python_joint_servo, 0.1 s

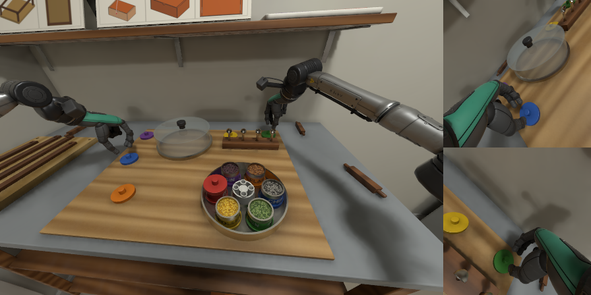R joints 111 19 -74 49 -112 67 -160, 790 -124 64, 0 0 -100, 98 18 0, 25, tips 15 27 124, 23 67 125, 6 67 125, -10 40 66, -22 39 60. L joints 113 78 -81 96 92 -64 -1, 608 380 65, 0 0 -100, -94 33 0, 26, tips 15 -26 125, 24 -67 125, 6 -67 125, -10 -40 66, -22 -39 60. Torso joints 92. Base. Camera 250 10 328, 81 10 -58, 10 -99 -4
right.servo_j([1.934, 0.324, -1.297, 0.847, -1.962, 1.173, -2.795])
right.gripper.move(0.025)
right.move_thumb(0.015, 0.027, 0.124)
right.move_index(0.023, 0.067, 0.125)
right.move_middle(0.006, 0.067, 0.125)
right.move_ring(-0.010, 0.040, 0.066)
right.move_little(-0.022, 0.039, 0.060)
left.servo_j([1.965, 1.357, -1.406, 1.670, 1.613, -1.123, -0.022])
left.gripper.move(0.026)
left.move_thumb(0.015, -0.026, 0.125)
left.move_index(0.024, -0.067, 0.125)
left.move_middle(0.006, -0.067, 0.125)
left.move_ring(-0.010, -0.040, 0.066)
left.move_little(-0.022, -0.039, 0.060)
torso.move(0.092)
base.move(0.000, 0.000, 0.000)

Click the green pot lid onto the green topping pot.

right.servo_j([1.930, 0.328, -1.301, 0.857, -1.969, 1.164, -2.785])
right.gripper.move(0.026)
right.move_thumb(0.015, 0.026, 0.124)
right.move_middle(0.006, 0.068, 0.125)
right.move_little(-0.021, 0.039, 0.059)
left.move_thumb(0.015, -0.026, 0.124)
left.move_ring(-0.010, -0.041, 0.066)
left.move_little(-0.021, -0.039, 0.060)
base.move(0.000, 0.000, 0.001)
